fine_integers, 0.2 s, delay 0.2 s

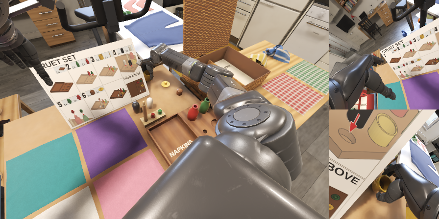R 604 -495 35, 0 0 -100, 98 -21 0, 55, tips 15 13 125, 24 84 126, 6 83 125, -10 40 65, -22 39 59. L 533 -53 344, -1 0 -100, -100 0 1, 96, tips 15 12 123, 21 -106 124, 4 -106 125, -13 -107 122, -28 -104 102. Base. Head -46 52. Camera 67 -57 609, 40 -44 -80, -72 -70 3
60416,-49540,3459,-24448,-19696,-28,5503,1499,1349,12452,2373,8391,12552,592,8312,12537,-967,4016,6477,-2153,3934,5888,53254,-5272,34398,22207,-22202,-99,9600,1509,1199,12309,2107,-10570,12422,399,-10624,12529,-1252,-10686,12156,-2814,-10441,10220,0,0,0,-8010,8995

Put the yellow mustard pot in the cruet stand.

60407,-49537,3478,-24451,-19696,-33,4245,1499,1885,12453,2372,7530,12553,589,7455,12541,-970,4019,6529,-2123,3921,5877,53251,-5274,34395,22208,-22201,-103,9600,1509,1199,12309,2107,-10570,12422,399,-10624,12528,-1252,-10686,12156,-2815,-10440,10220,-15,6,2,-8008,8995
